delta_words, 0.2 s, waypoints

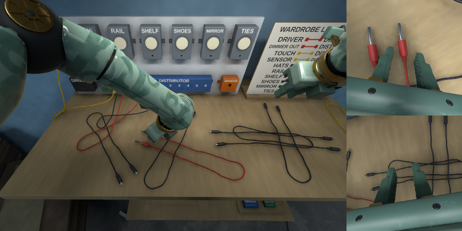R 313 264 351, -1 86 51, 100 1 0, 26. L -67 446 355, -38 86 35, 67 -1 75, 35. Base. Head 0 45. Camera 471, 0 71 71, 100 0 0

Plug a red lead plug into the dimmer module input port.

R right 0 L left 3 down 5 away 1 B500500500
